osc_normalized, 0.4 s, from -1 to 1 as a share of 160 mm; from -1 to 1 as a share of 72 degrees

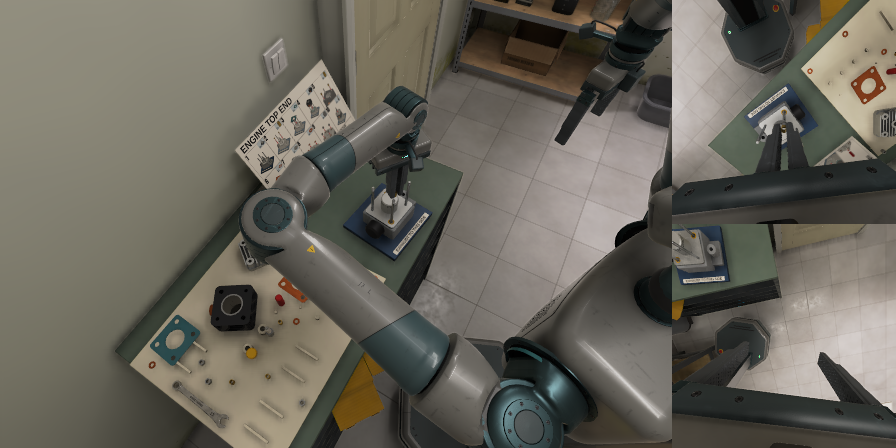R 353 -402 327, 0 0 -100, 0 -100 0, 128. L 542 -5 224, 0 0 -100, 26 96 0, 10. Base. Camera 168 412 988, 44 -27 -86, -62 -78 -6

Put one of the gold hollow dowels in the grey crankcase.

[0.000, 0.002, 0.001, 0.000, 0.000, 0.000, -1.00, 0.000, 0.000, -0.039, 0.000, 0.000, 0.000, 1.00, 0.000, 0.000, 0.000]
